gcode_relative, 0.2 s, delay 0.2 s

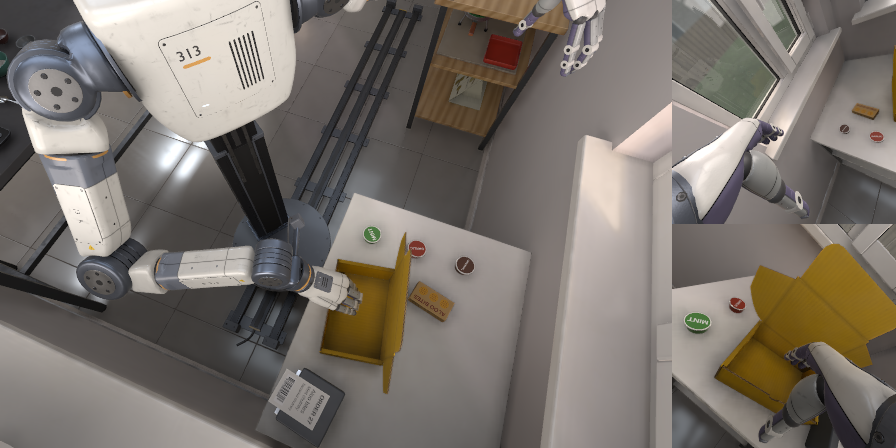R 458 -15 133, 0 0 -100, 70 71 0, 96, tips 15 -12 123, 21 106 124, 4 106 125, -13 107 122, -28 104 102. L 372 501 490, 0 0 -100, -100 0 0, 96, tips 15 12 123, 21 -106 124, 4 -106 125, -13 -107 122, -28 -104 102. Base. Camera 613 -108 923, -34 23 -91, 55 83 0

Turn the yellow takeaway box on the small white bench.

M100 (base) -0.2 0.4 0.0
